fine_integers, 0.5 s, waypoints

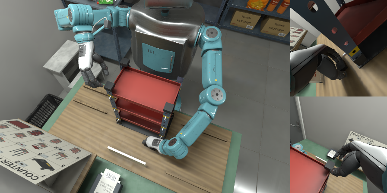R 538 -84 1257, 2 43 -90, 100 4 4, 43, tips 15 18 124, 24 76 126, 6 76 125. L 601 160 869, 0 0 -100, 3 100 0, 42, tips 14 -18 125, 24 -76 125, 6 -75 125. Base. Camera 834 218 1785, -46 -20 -86, -39 92 -1
53760,-8449,125672,-19339,-20303,-4800,4302,1518,1756,12421,2397,7551,12574,615,7566,12516,60136,15994,86851,467,31376,69,4233,1448,-1828,12453,2366,-7581,12500,606,-7541,12537,0,0,0

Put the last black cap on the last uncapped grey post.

53760,-8456,125670,-19339,-20305,-4800,4306,1556,1698,12421,2394,7608,12570,707,7579,12510,60133,16004,86861,465,31375,90,2687,1516,-2789,12458,2365,-6895,12600,604,-6685,12540,0,0,0
